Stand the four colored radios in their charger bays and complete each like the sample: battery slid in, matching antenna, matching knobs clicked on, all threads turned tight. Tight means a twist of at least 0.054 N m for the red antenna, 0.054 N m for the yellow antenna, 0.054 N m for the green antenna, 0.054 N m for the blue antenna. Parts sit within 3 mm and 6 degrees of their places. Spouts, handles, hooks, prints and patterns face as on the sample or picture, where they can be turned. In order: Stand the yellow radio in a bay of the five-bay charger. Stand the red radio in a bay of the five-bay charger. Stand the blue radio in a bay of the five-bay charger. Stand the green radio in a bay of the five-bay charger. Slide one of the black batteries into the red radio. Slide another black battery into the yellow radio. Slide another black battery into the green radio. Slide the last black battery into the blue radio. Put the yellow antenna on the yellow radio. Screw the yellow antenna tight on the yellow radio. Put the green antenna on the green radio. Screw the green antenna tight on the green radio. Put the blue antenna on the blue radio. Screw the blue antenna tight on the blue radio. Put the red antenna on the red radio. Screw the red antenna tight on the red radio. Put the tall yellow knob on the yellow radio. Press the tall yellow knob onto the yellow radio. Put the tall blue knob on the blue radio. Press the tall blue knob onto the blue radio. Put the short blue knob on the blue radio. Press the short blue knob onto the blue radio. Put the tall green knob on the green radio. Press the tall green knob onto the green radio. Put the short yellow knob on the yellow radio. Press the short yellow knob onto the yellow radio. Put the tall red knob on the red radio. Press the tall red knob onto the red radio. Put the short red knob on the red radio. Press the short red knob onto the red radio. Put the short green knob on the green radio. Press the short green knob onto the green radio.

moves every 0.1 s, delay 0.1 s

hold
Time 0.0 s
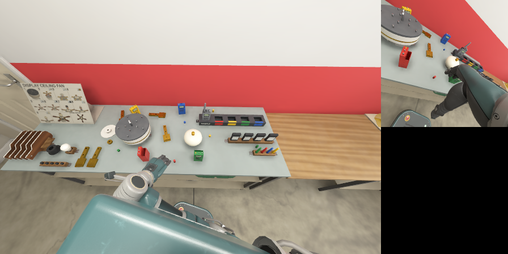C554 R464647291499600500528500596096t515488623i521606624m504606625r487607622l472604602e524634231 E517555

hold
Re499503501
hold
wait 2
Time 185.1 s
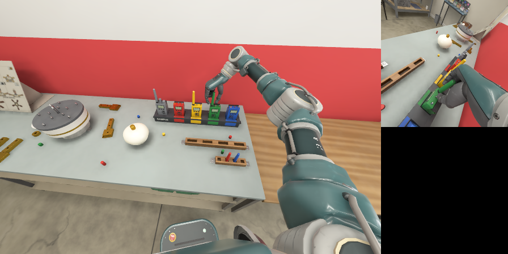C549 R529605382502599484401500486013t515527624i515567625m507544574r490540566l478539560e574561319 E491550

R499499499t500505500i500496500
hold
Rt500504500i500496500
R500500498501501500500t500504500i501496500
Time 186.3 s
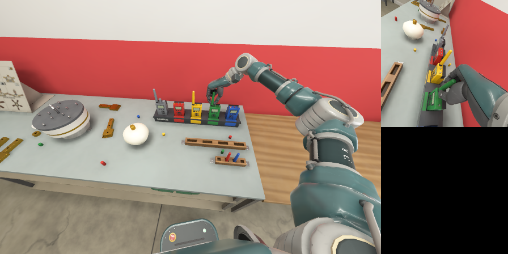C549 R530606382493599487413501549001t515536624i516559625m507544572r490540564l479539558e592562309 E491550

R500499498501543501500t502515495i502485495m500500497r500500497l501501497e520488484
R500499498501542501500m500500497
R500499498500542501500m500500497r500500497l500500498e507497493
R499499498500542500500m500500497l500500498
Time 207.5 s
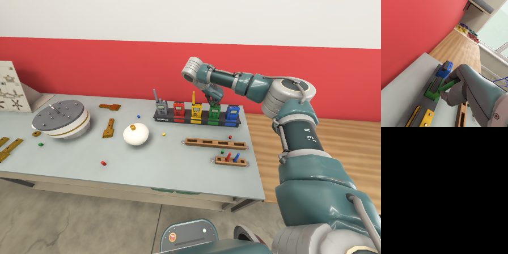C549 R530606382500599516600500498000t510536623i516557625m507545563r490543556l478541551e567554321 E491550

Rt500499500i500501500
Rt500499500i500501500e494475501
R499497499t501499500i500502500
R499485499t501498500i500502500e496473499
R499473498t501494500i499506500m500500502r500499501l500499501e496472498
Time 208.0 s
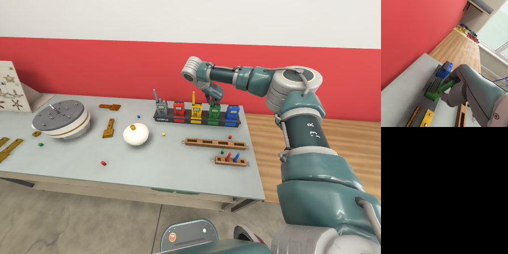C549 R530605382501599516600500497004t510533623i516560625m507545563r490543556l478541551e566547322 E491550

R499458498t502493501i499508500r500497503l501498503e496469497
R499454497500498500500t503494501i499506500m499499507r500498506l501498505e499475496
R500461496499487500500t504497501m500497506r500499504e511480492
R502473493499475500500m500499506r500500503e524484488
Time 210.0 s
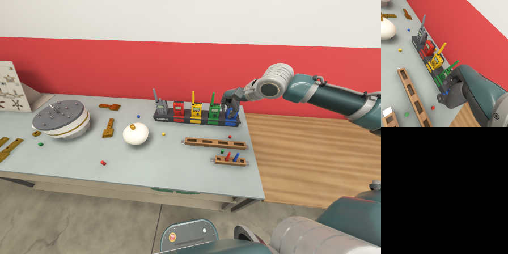C549 R540595349493600496448500586015t515526624i515568625m507543574r490540566l479539560e618545277 E491550

R506509478501463498500
R506509478501462499500
R506509478501462499500
R505509478501463499500
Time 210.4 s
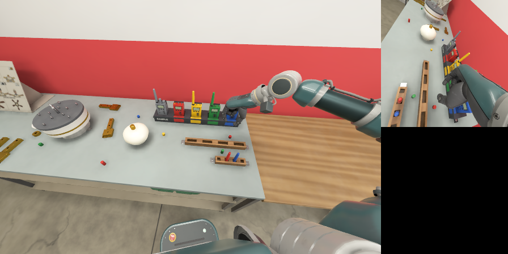C549 R544599340497600495412500547015t515526624i515568625m507543574r490540566l479539560e621549272 E491550

R505509478501463499500
R506509478501462499500e497497506
R506509478501462500500
R505508478501463500500
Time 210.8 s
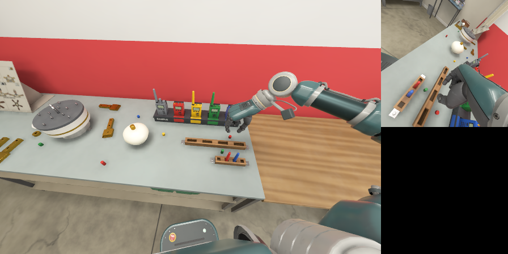C549 R547603331501600496400501494015t515526624i515568625m507543574r490540566l479539560e620549274 E491550

R506510477501463500500
R506509477501463500500
R506509478501463500500
R505511479501464500500
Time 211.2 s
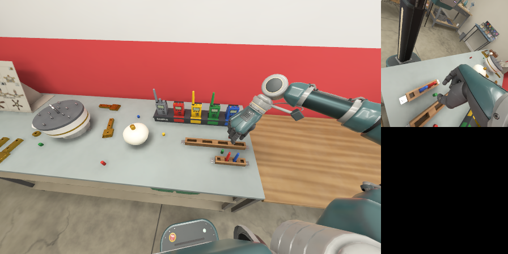C549 R549607322501600499417500444015t515526624i515568625m507543574r490540566l479539560e618549278 E491550

R504513483501466500500e493499513
R503515488500470500500e491498516
R501515494500480500500
R500515497500489500500
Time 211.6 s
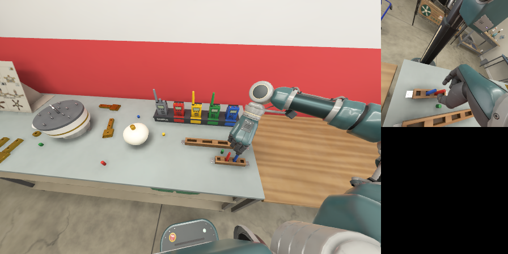C549 R551613316501600500452500412015t515526624i515568625m507543574r490540566l479539560e616549283 E491550

R500509498
hold
hold
hold
hold
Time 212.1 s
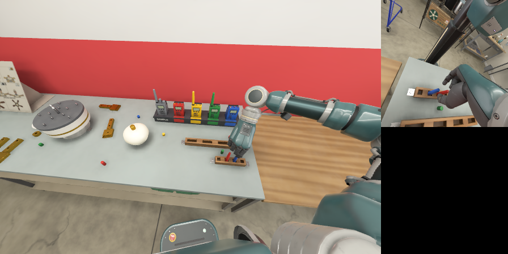C549 R552616316501600500457500410015t515526624i515568625m507543574r490540566l479539560e614550285 E491550

R501509500
R502519499
R501522499
R500518499
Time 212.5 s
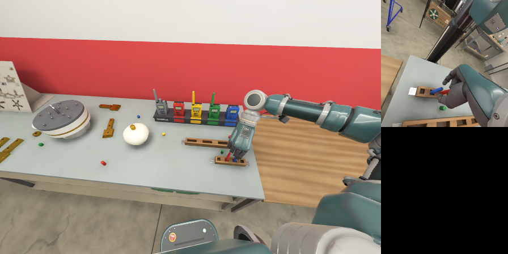C549 R552621316501600500457500410015t515526624i515568625m507543574r490540566l479539560e614551285 E491550

R500510499
hold
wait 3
R499500499500499500500t500505500i500496500
hold
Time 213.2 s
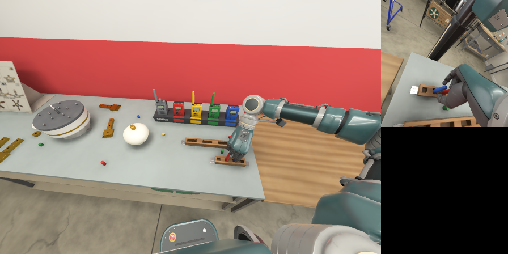C549 R553625316501600500457500410015t515526624i515568625m507543574r490540566l479539560e614553286 E491550

Rt500505500i500496500
R499499499t500504500i500496500
Rt500504500i500496500
Rt500504500i500496500
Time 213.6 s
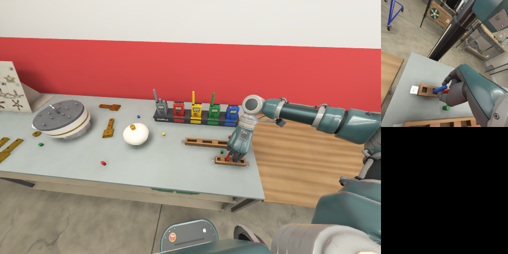C549 R553625316500600500458500409006t515531624i515563625m507543574r490540566l479539560e614553286 E491550

Rt500504500i500496500
Rt500504500i500496500
Rt500502500
Rt501505498i501495498m500500499r500500499
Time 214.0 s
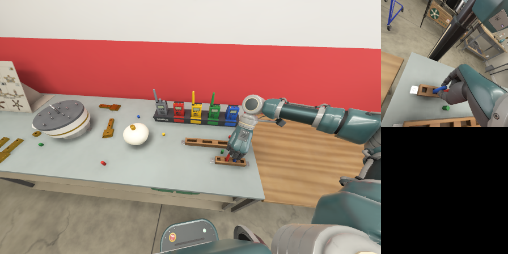C549 R552625316500600500458500409001t515535625i516559626m507543574r490540566l479539560e614553286 E491550

Rt501510496i502490496m500500497r500500497l500500498
Rt501514495i502487495l501500497
Rm500500497r500500497
Rm500500497r500500497l501501497
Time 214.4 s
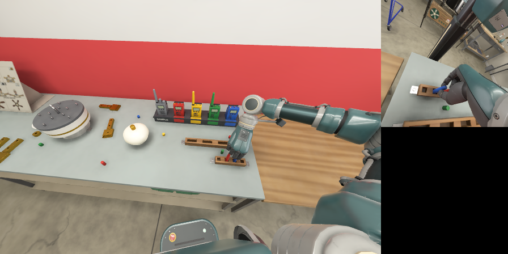C549 R552625316500600500458500409000t515537624i516558625m507543572r490540564l479539558e614553286 E491550

R499498499m500500497r500500497
R499488499m500500497r500500497l500500498
R499477500500501500500m500500497r500500497l500500498
R499470505500505500500
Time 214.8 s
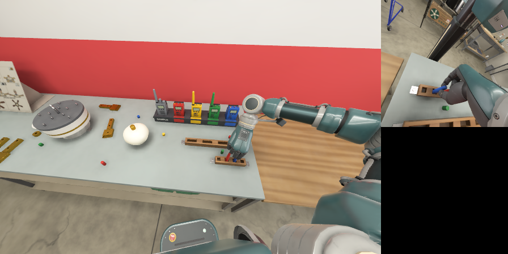C549 R552623316500600500458500409000t515537624i516558625m507544568r490540560l479540555e614552286 E491550

R500467515500510500500t502513496m500500497r500501498l500501498
R501469532500515500500e496488505
R501471548500519500500
R501472556500521500500m500501498r499501499l500501499
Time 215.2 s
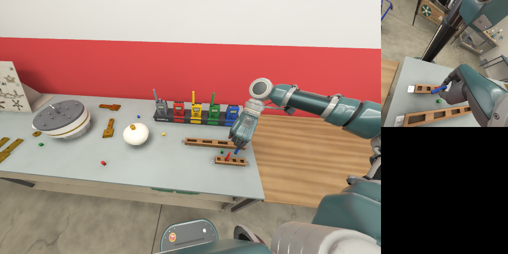C549 R553610324500600500446500416000t515537624i516558625m507544565r490541558l479540552e614549286 E491550

R501472557500521500500
R502472557501521500500
R502471557501522500500r500501499l500501499e478488524
R502471557501522500500
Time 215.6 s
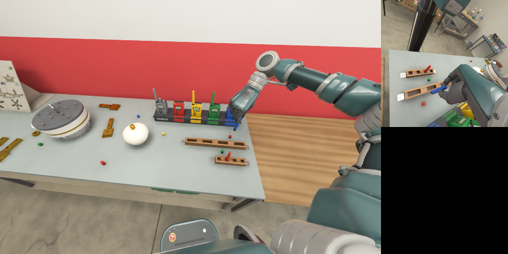C549 R553598348500600499423500436000t515537624i516558625m507545563r490541557l478541551e606545295 E491550

R501473557501522500500
R501478553501520500500
R501484545501517499500
R500499527500512499500e478499516
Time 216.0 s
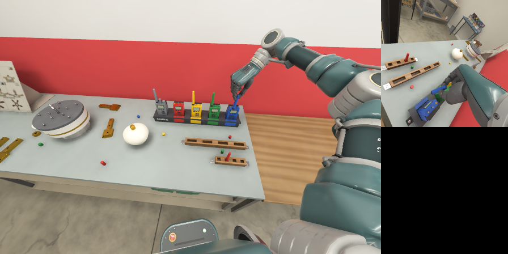C549 R554587372499600500407499464000t515537624i516558625m507545563r490542556l478542551e594541306 E491550

R499512510500506499500
R500512501501502499500
R500505499
R499500498501500500500
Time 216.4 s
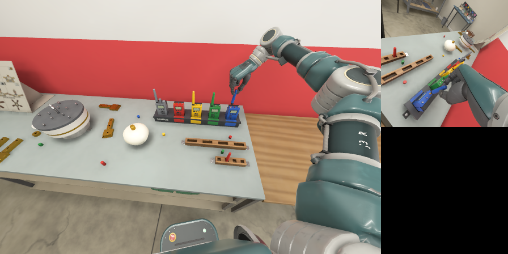C549 R554589380500600499403500474000t515537624i516558625m507545563r490542556l478542551e589542310 E491550

hold
hold
hold
R499504499
R498507499
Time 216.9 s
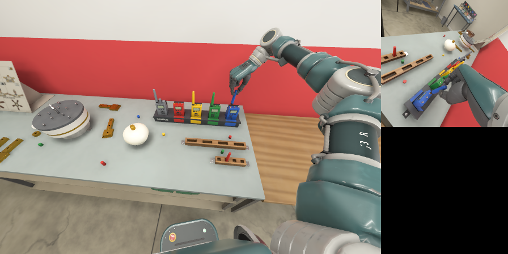C549 R554589380500600500403500474000t515537624i516558625m507545563r490542556l478542551e590542310 E491550

R498508499500499500500
R498506498500497500500
R499504498500493500500
R499502498500489500500
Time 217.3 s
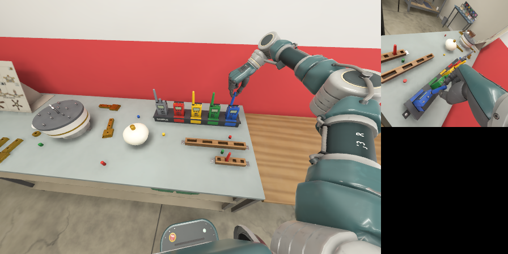C549 R554593380500600500404500473000t515537624i516558625m507545563r490542556l478542551e589543310 E491550

R499502498500485500500
R498503498500482499500
R498503498500484499500
R498502498500487500500
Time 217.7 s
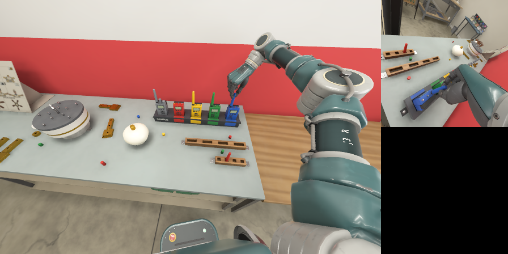C549 R554594380500600500411500453000t515537624i516558625m507545563r490542556l478542551e582545315 E491550

R500502498500493500500
hold
hold
hold
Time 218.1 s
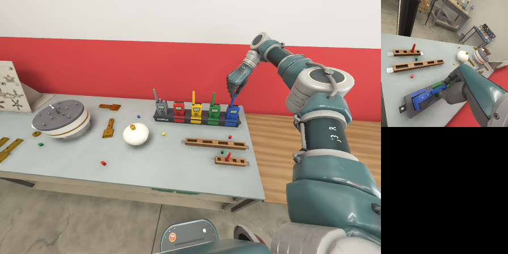C549 R554594380499600500418500443000t516537624i516558625m507545563r490542556l478542551e578546317 E491550

hold
R498501497500504499500
R497501497500510499500
R498501497500521500500e525497486
R499502498500533500500
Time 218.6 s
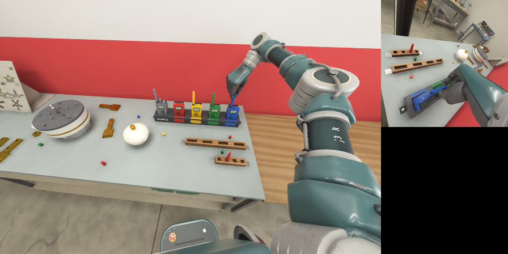C549 R554594380500600500414500448000t516537624i516558625m507545563r490542556l478542551e580545316 E491550

R501502498500544500500
R500501498500551500500e546494463
R500501498501554501500
R498502498501554501500
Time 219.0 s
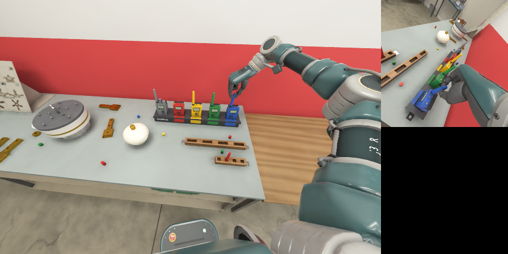C549 R554594380501600500400501503000t515537624i516558625m507545563r490542556l478542551e597543304 E491550

R498501499501549501500e524489470
R498501499500544501500
R498501499500541501500
R499501498501539501500e504485490
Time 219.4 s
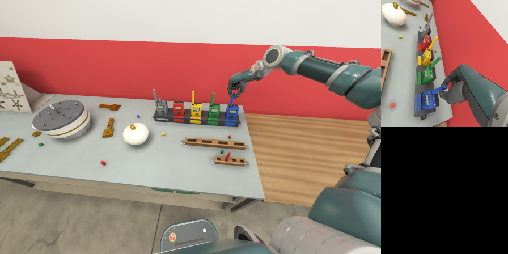C549 R554594380501600500426501568000t515537624i516558625m507545563r490542556l478542551e608538292 E491550

R499502498501538501500e501490495
R498502498500538500500e500503501
R498501499500540500500e498512507
R499501499500543500500
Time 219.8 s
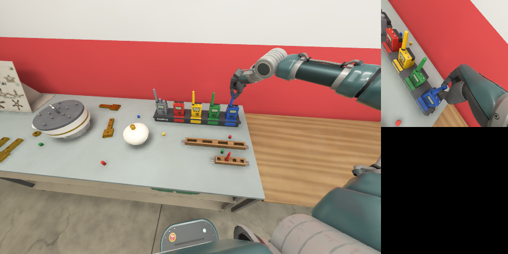C549 R554594380500600500473500596000t515537624i516558625m507545563r490542556l478542551e609534290 E491550

R499501499500548500500
R498501498500552500500
R498501498501554500500
R498501498500554500500e463490531
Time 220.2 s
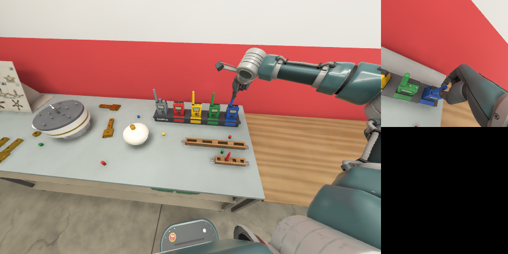C549 R554594380500600499539501592000t514537624i516558625m507545563r490542556l478542551e602534298 E491550

R499501498500554500500
R499501498500554500500e457496530
R499501498500554500500e457499527
R499501498499553500500
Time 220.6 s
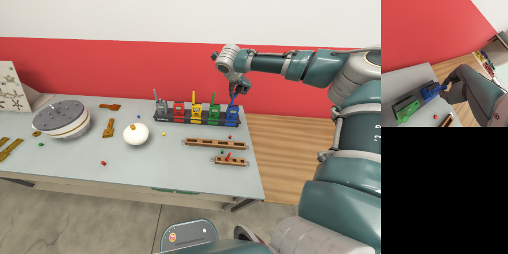C549 R554594380499600500592500538000t514537624i516558625m507545563r490542556l478542551e587531309 E491550

R499501498499547500500
R498501498499538500500
R499501497500523500500e483505509
hold
